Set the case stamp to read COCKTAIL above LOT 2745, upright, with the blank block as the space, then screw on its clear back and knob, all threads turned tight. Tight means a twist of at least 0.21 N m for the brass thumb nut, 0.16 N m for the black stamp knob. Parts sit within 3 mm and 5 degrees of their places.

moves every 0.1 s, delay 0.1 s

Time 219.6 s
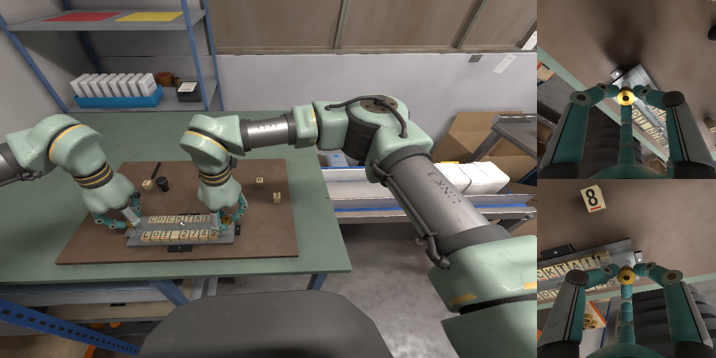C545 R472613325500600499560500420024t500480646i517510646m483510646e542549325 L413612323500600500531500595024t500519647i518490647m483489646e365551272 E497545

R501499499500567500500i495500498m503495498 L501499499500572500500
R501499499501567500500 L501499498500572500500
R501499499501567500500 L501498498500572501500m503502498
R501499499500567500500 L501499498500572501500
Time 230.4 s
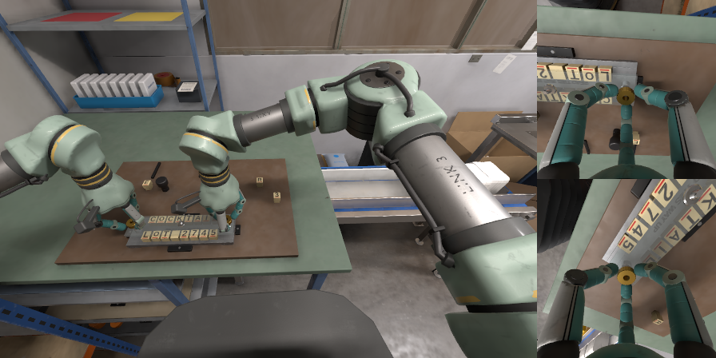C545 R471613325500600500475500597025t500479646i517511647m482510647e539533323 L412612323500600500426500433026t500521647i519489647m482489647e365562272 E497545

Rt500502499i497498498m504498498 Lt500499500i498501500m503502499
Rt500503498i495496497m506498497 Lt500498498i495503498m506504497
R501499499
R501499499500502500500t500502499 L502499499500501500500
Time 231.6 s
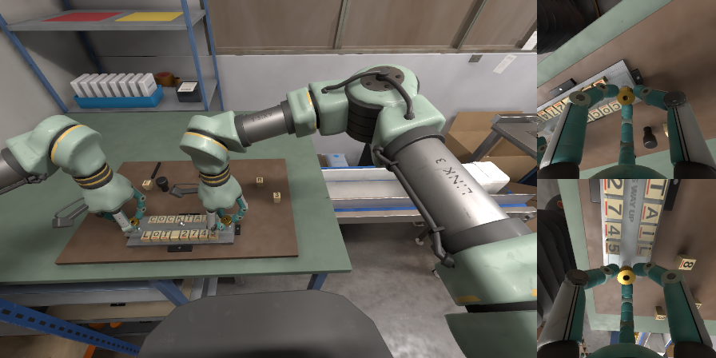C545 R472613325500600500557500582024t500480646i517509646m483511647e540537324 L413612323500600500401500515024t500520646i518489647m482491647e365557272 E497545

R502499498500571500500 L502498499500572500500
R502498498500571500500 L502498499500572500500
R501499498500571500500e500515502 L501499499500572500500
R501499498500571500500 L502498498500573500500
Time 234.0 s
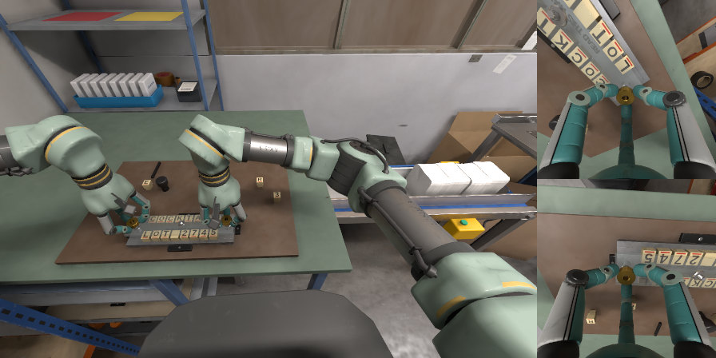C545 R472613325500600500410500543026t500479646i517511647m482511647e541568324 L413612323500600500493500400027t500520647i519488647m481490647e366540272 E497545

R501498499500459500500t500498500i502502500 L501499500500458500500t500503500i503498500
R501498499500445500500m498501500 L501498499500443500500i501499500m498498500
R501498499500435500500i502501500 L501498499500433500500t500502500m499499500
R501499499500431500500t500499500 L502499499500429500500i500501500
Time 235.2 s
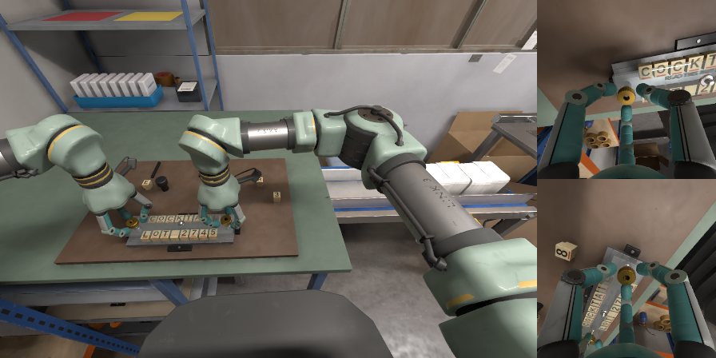C545 R472613325500600500526500403033t500476646i521513647m479512647e542549325 L413612323500600500577500564033t500524646i522488647m479488647e365547272 E497545

R501499499500431501500 L501499499501428500500
R501499499500431501500e498488499 L501499498500428500500
R502499499500430501500 L501498499500428500500
R501498499500430500500 L501498499500428500500
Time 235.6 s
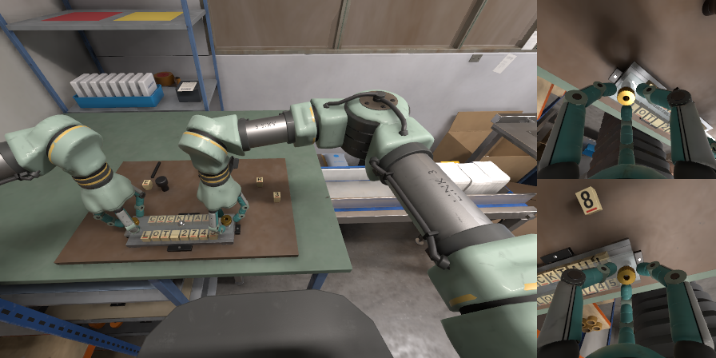C545 R472613325500600500583500445033t500476646i521513647m479512647e542544325 L413612323500600500512500599033t500524646i522488647m479488647e365551272 E497545

R501498499500430500500 L501498499500428500500
R501498499500430500500 L502499499500428500500
R501499499500430501500 L501499498500428500500
R501499499500430501500 L502499499500428500500
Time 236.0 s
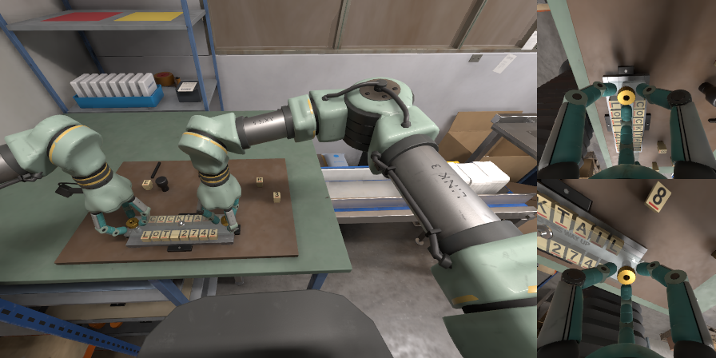C545 R472613325500600500594500535033t500476646i521513647m479512647e541539324 L413612323500600500425500566033t500524646i522488647m479488647e365555272 E497545

R501499499500430501500e498494499 L501498499500428500500
R502498499500430500500 L501498499500428500500
R501498498500430500500 L501498499500427500500
R501499498500431500500t500503500i497497499m504498499 L501499499500429500500t500497500i497501500m503502500
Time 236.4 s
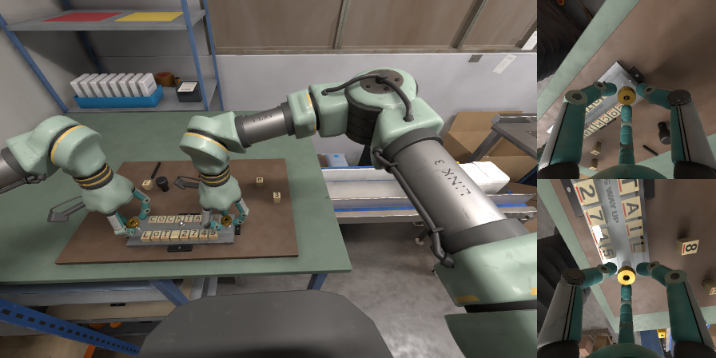C545 R472613325500600500537500593033t500476646i521513647m479512647e540536323 L413613323500600500401500486033t500524646i522488647m479488647e365559272 E497545

R501499499500439500500t500504500i495496499m506497499 L501499499500437500500t500495500i496502500m505503500
R501499499500451501500t500504501 L501499499500450500500i496502500
R501499499500469501500t500504500i496497500m502499500 L502499499500468500500t500495500i496503500m505503500
Rt500505500i501500500m500501500 Lt500501500i496503500m501500500
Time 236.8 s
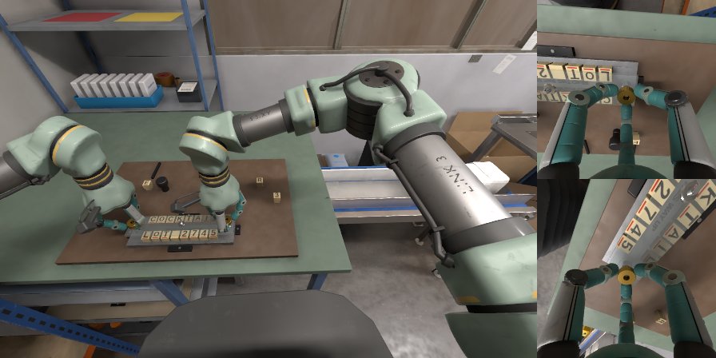C545 R472613325500600500476500597025t500479647i517511647m482510647e539533323 L413613323500600500429500430025t500520647i518490647m483490647e365563272 E497545

R501498499500495500500t500503498i497497498m505498498 Lt500498499i498501499m503502499
Ri496497497m507497497 L501499498500499500500t500496498i496501498m505503497
Ri495496498
R501499499500502500500i496497498m506498498 L501498499500501500500
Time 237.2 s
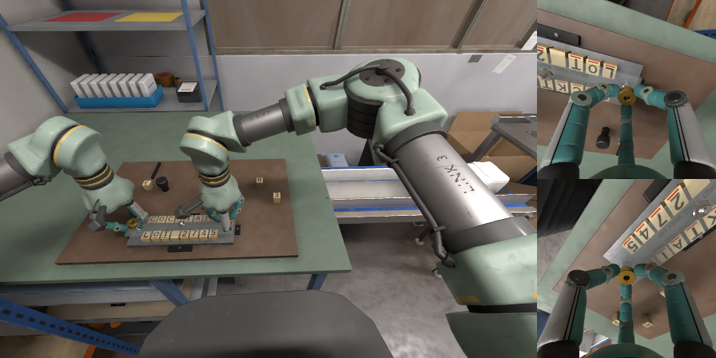C545 R471613325500600500471500596024t500480646i517510646m482509646e539533323 L413613323500600500432500426024t500520646i518490647m483490647e365563272 E497545

R502498499500511500500t500503499m505499498 L502498499500512500500m504504498
R502498498500524500500 L502498499500525501500
R501498499500542500500 L501498499500543501500
R501499499500555500500i495499498m504497498 L501498499500557500500
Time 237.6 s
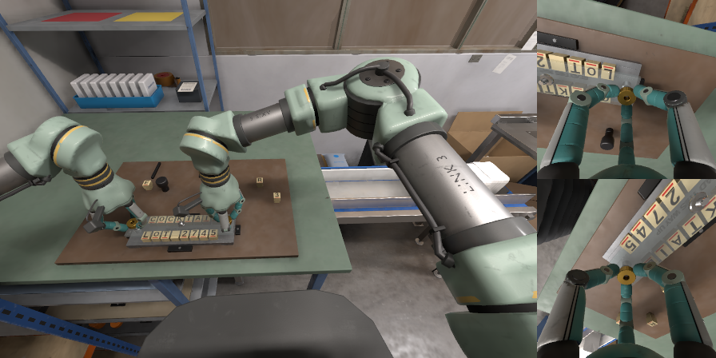C545 R472613325500600500488500599024t500480646i518509646m483511646e540534323 L413613323500600500420500440024t500520646i517490646m482491647e366562272 E497545

R501499499501564500500e501511502 L501498499500566500500
R501499499501567500500i494500498 L501498498500570500500
R501498499500568500500 L501498498500571500500
R502498499500568500500 L501498498500571500500
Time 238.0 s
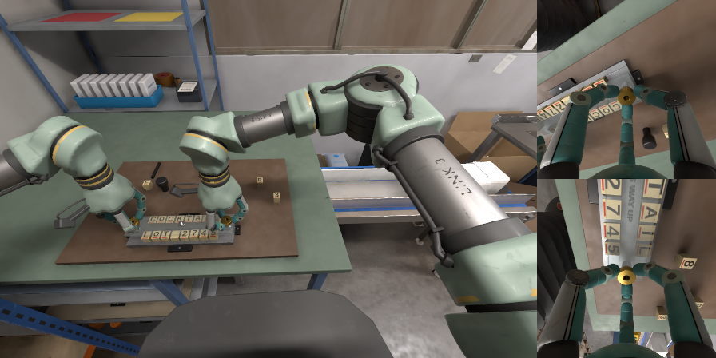C545 R472613325500600500566500575024t500480646i517510646m483510646e540537324 L413613323500600500403500523024t500520646i517489646m482491647e365558272 E497545

R502499499500568500500 L501498499500571500500i498503499m506501498
R502499499501568500500e501514502 L501498499500571500500
R502499499500569500500 L501498498500570500500e500487501
R502499499500569500500 L501499498500570500500
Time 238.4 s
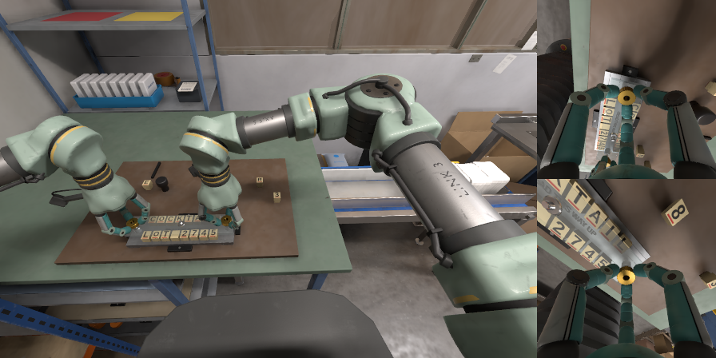C545 R472613325500600500599500514024t500480646i517510646m483510646e541541324 L413612323500600500444500583024t500520646i517490646m483491647e365554272 E497545

R502498499500568500500 L501498498500570500500
R502499499501568500500i496500499m504496498 L501499499500571500500
R501499499501568500500e500517501 L501498499500571500500
R501499499500568500500 L501498499500571500500
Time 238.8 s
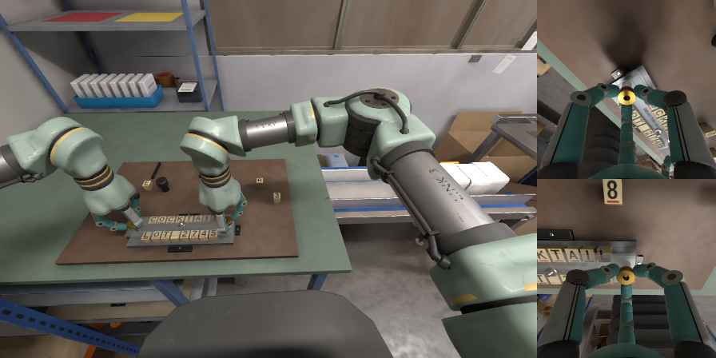C545 R472613325500600500578500437024t500480646i516510646m482510646e542546325 L413613323500600500524500597024t500520646i517490646m483491647e365551272 E497545

R501499499500568500500 L501498499500571500500
R502499499500568500500 L501498499500571500500
R502499499500569500500 L501498499501571500500e502489502
R502499499500569500500 L501498499501571500500
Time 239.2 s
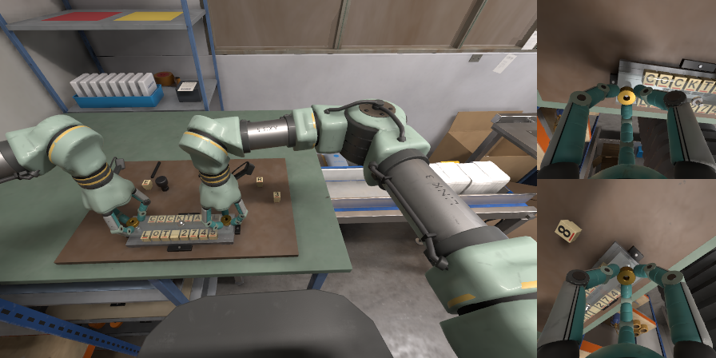C545 R472613325500600500498500400024t500480646i516511646m482510647e542551325 L413612323500600500593500537024t500520646i517490647m483491647e365547272 E497545

R501499499500568500500e497522499 L501498499500571500500
R501499498500567500500 L501498499500569500500
R501499498500559500500 L501498499500561501500
R501499498500548500500 L501499500500550500500i497504498m504502498
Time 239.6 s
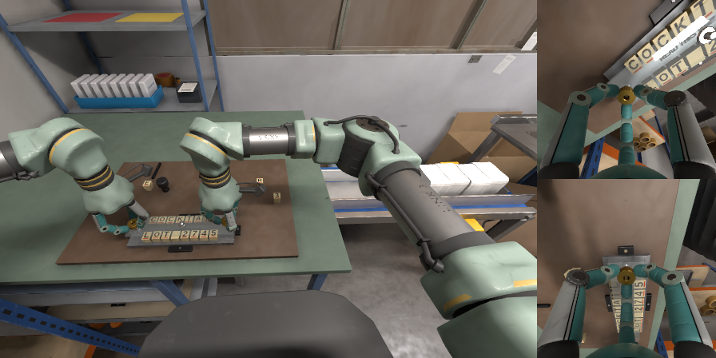C545 R472614325500600500427500431024t500480646i517510646m483511647e542559325 L413614323500600500591500458024t500520646i517489647m483491647e365545272 E497545

R501499499500530500500 L501498499500532500500
R501499499500515500500m503493498
Li498506498m506498499
hold
